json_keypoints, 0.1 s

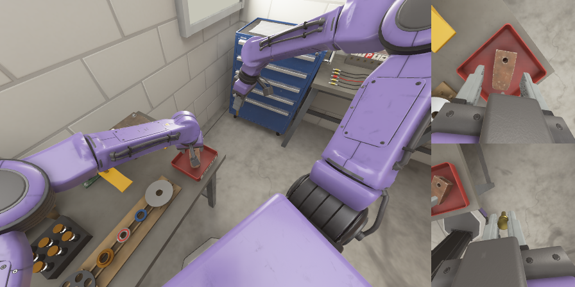R 484 -417 1014, 16 6 -98, 33 -95 -1, 18. L 480 -183 900, 28 -15 -95, -46 -89 0, 64. Base. Camera 112 -43 1431, 50 -35 -79, -57 -82 0
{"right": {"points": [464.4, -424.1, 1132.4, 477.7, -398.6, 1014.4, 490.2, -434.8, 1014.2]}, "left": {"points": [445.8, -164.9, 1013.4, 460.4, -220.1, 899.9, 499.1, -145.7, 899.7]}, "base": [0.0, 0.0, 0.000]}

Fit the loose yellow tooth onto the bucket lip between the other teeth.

{"right": {"points": [464.1, -423.8, 1133.1, 480.5, -406.8, 1015.0, 487.1, -426.0, 1014.9]}, "left": {"points": [443.8, -141.7, 1075.5, 446.8, -192.4, 959.0, 489.4, -120.1, 958.8]}}
